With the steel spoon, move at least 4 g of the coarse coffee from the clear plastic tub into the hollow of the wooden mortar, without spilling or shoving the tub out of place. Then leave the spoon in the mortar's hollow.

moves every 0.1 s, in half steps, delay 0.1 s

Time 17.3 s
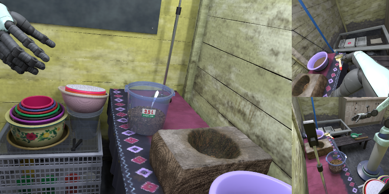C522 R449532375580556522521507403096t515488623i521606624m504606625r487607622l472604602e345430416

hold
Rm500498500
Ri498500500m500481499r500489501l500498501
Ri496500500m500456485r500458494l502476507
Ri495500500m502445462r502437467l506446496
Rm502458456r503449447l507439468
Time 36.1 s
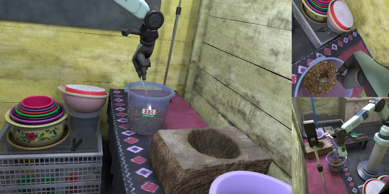C522 R503573480531591472451541577000t514542623i517551625m506545563r490542556l478542551e427473437

R497542482495450495500
R518550475495464495500
R528552475495476493500
R535548478493488485500
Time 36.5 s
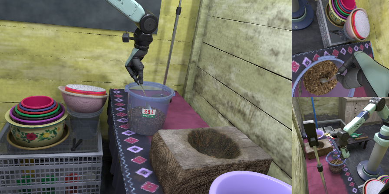C522 R502579478543588479431547556000t514542623i517551625m506545563r490542556l478542551e428473437

R537540481492494479500
R534534486489498473500
R529522489489500471500
R515506493489500471500e472484537
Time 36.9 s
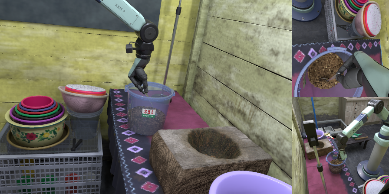C522 R508586474553582478433556549000t514542623i517551625m506545563r490542556l478542551e430477438

R500488500489500471500t510537477r499501500e460468539
R489474506489500471500
R479466508487500470500
R475462510486500468500
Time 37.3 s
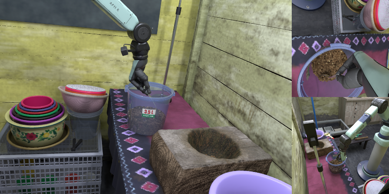C522 R510585473565571473444569545000t514542623i517551625m506545563r490543556l478542551e425473444

R471462511486500464500
R471466511485500462500
R469470511483500460500
R470476513483500460500
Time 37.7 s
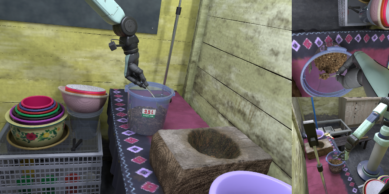C522 R506579475577555468458582539000t514542623i517551625m506545563r489543556l478542551e413466453

R466482514483500458500
R464486514483500458500
R460490515482500456500t511538476
R462490517482500456500
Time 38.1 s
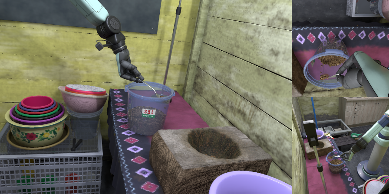C522 R501575477588532464478593531000t514542623i517551625m506545563r489543556l478542551e396467470

R466492514482500456500
R474486513482500456500
R479484510483500458500
R483482509486500464500
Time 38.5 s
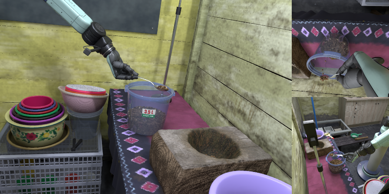C522 R496572479592507462502598522000t514542623i517551625m506545563r489543556l478542551e374482490

R487486506489500473500
R492492503493500483500
hold
R500500500
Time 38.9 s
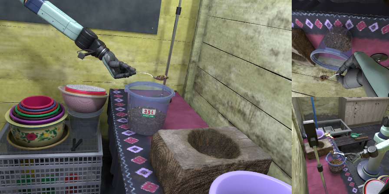C522 R493569480592488463519597515000t514542623i517551625m506545563r489543556l478542551e360498499

R500500500
hold
hold
R502498498
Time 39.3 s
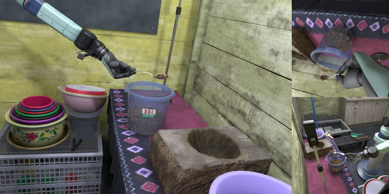C522 R493568480592487463520597514000t514542623i517551625m506545563r489543556l478542551e359500499

R511490492506502501500
R523482480511502502500
R541480456515502504500
R553484432513502504500
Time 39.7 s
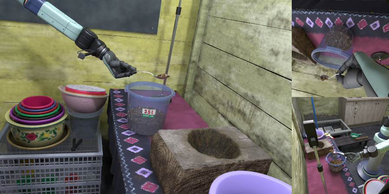C522 R495567479592488462520597517000t514542623i517551625m506545563r489543556l478542551e361498499

R561494406509502505500t512538476
R563500392
R564504386
R564506386500500502500
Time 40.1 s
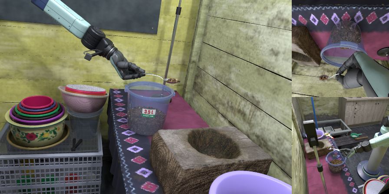C522 R504566466591493460518596522000t515542623i517551625m506545563r489543556l478542551e373492495

R563506384
R563506384503502504500
R563506384
R564506386503500504500e599482441
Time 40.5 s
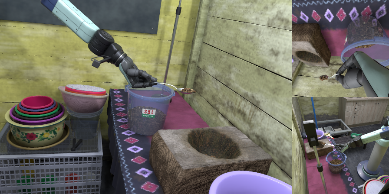C522 R515567446591494460517596522000t515542623i517551625m506545563r489543556l478542551e388492490

R562508388501500504500e598484435
R561508390501500506500e599478424
R553518406504500511500e596460407
R546530423507500519500e593440381
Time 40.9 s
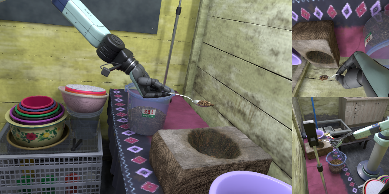C522 R525568428591496459514596523000t515542623i517551625m506545563r489543556l478542551e404489480

R534542452513500526500e591414345
R526548471514500534500
R520542486516500536500
R519530493516500536500
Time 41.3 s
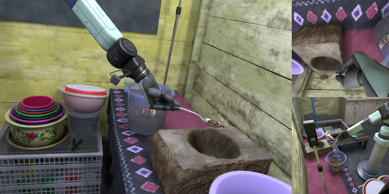C522 R531575417590511459502596528000t515542623i517551625m506545563r489543556l478542551e420478457

R522516496516500534500
R525502494517500538500
R529494491519500541500
R530488487520500543500
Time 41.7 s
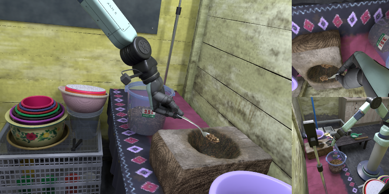C522 R535580416586532460483592536000t515542623i517551625m506545563r489543556l478542551e430470421

R533488488522498545500
R534488488522498545500
R538488485522498545500
R540486485520500543500
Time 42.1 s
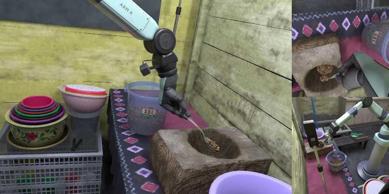C522 R540579414575556465461580546000t515542623i517551625m506545563r489543556l478542551e436478397

R540486483517500542500
R534488486516500536500
R525490490513500528500t513538476i510460473
R513494494
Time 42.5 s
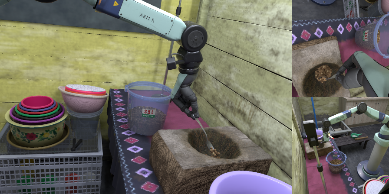C522 R546577411559576473444563554000t515542623i517551625m506545563r489543556l478542551e443496395

hold
hold
hold
hold
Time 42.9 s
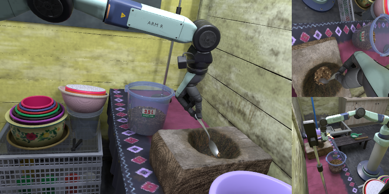C522 R547577411553581475439557556000t517542623i517552626m506545563r489543556l478542551e446504398

Rt510537477i511459472
hold
hold
hold
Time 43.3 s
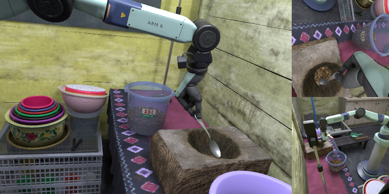C522 R547577411553581475440557556000t518542623i517552626m506545563r489543556l478542551e446504398

R490474504497500496500
R479448510496500490500t504534479i511459471
R463414520493500485500t492524484i506474480
R451400533493500483500t490520487i505478483
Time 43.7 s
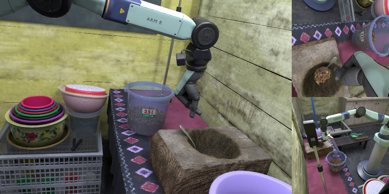C522 R546574411555580474441559555000t532557616i520536618m506545563r489543556l478542551e444499397

R437404559493500485500
R425420586494500489500i506477482
R417440611497498492500t490519488
R412452625497498494500t490518489i506476481
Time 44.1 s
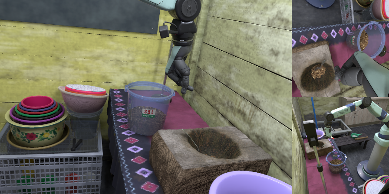C522 R537558420562573471446566553000t531558615i519537619m506545563r489543556l478542551e434476396

R412458628499498494500t490515492i505478483m500501499r500501499l500500499
R412462628t485480511i497514505m500499512r501497510l501497509
R413462630499498496500i496514504
R411466633t485483510r500498509
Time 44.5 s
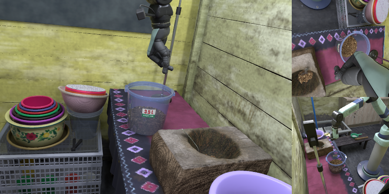C522 R522550440565570471449569551000t531557617i519539620m506544564r490542557l478541552e426463403

R409480633t488490505i497508501
R408498629500500502500t489492504i496505501m500500498r500501499l500501499
R409522621503500506500t490491503i496505501m500500497r500500497l500500497
R417542609504500511500m500500497r500500497
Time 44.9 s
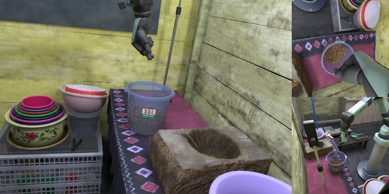C522 R508546462566569471449570550000t529553622i518546621m506544574r490540566l479539559e419456413

R435566584507500517500t491490503m500500497r500500497l501500498
R459588558510500523500i495505502m500500497l501501498
R484606527511500527500r500501498
R503614508513500528500t492490503i494505502
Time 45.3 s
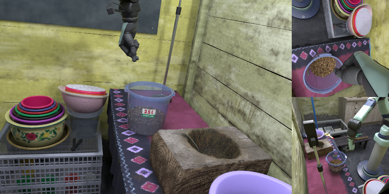C522 R495555478560575473444564552000t529554621i518546621m506544570r490540562l479540556e421458420

R521606492511500527500m500500499l500500499
R532592486510500525500t493490503
R542574483509500519500i493505502
R545564480506498513500t493490503
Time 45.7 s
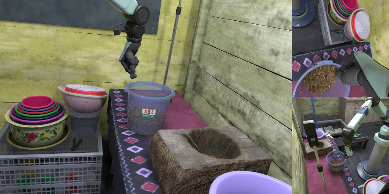C522 R497574479547585478435551556000t529553620i518546622m506544568r490541561l479540555e432472419

R547554480502500500500
R544548482496500489500t494492502
R540540485492500479500t495493502i493503500
R536534486489500473500
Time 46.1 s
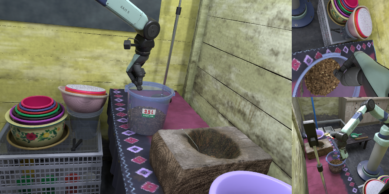C522 R504584476544587480433548557000t528550621i517548624m506544568r490541561l479540555e438482418

R527520489489500471500
R515504493489500471500t495493502i493504501
R498484500489498471500
R489472504489500471500
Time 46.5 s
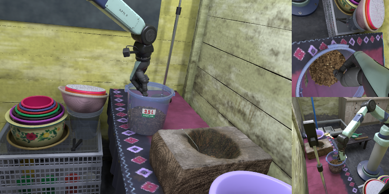C522 R510588473557578474441560554000t528549620i517549624m506544568r490541561l479540555e437481422

R477464510487500470500
R473462511486500466500t500513494i499480490
R470462513483500462500t503528485i500469481m500500499r500501499
R468464514483500460500t504532480i499467476m500500497r500501497l500501498e426444577
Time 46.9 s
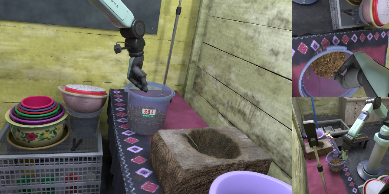C522 R508582474570565469453573549000t524544622i518552625m506544568r490541561l479540555e429471429

R466470514483500458500t498525486i489478485e422454588
R466476514483500458500t495516492i491486491m500500497r500501497l500501498e415466598
R464484514483500458500t492500501i493505503m500500497r500501497l500501498
R462488515483500458500t490494504i490512506l500501498
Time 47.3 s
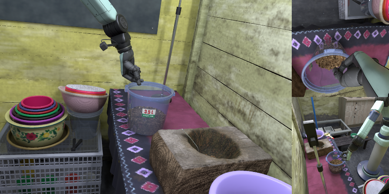C522 R503576476582544464472587541000t533550618i521539618m506544565r490542558l478541553e417463442

R462490515482500456500t489492504i489513506m500501498r499501498l500501498
R464490514482500456500m500501501r499500501l500500501
R470488513482500456500m500500503r500499502l501499502
R476484512483500458500t497497501i494499499m500500504r500499503l501498503
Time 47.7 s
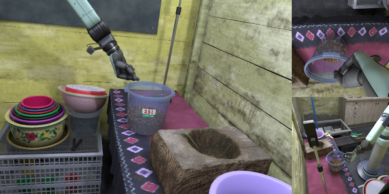C522 R497573478590519461494595532000t525544621i516553626m506545563r490543556l478542551e400463463

R481482509486500464500t500515494i500480490m500499504r500499503l501499503
R487486506489500469500t502530484i503468480m500500501l500500501
R492490503t503533480i502466475m500501497r500501498l500501498
R496496503496500490500t498526486i492477485m500500497r500501497
